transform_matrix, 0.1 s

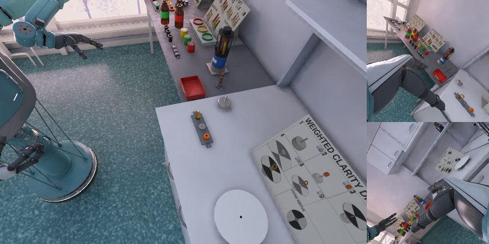R 388 -207 269, 11 99 12, 99 -11 -2, 96, tips 15 -12 123, 21 106 124, 4 106 125. L 470 222 305, 89 -21 -41, -12 -97 22, 96, tips 15 12 123, 21 -106 124, 4 -106 125. Base. Camera 891 -435 825, -1 56 -83, 99 10 5
right matrix: 0.011 0.994 0.113 0.388 -0.121 -0.111 0.986 -0.207 0.993 -0.024 0.119 0.269; gripper: 0.096; thumb: 0.015 -0.012 0.123; index: 0.021 0.106 0.124; middle: 0.004 0.106 0.125
left matrix: 0.440 -0.124 0.890 0.470 0.148 -0.967 -0.208 0.222 0.886 0.223 -0.407 0.305; gripper: 0.096; thumb: 0.015 0.012 0.123; index: 0.021 -0.106 0.124; middle: 0.004 -0.106 0.125
base: 0.000 0.000 0.000

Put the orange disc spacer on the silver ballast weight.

right matrix: 0.011 0.994 0.112 0.387 -0.122 -0.110 0.986 -0.207 0.993 -0.024 0.120 0.259
left matrix: 0.445 -0.123 0.887 0.472 0.147 -0.967 -0.208 0.222 0.883 0.223 -0.412 0.290
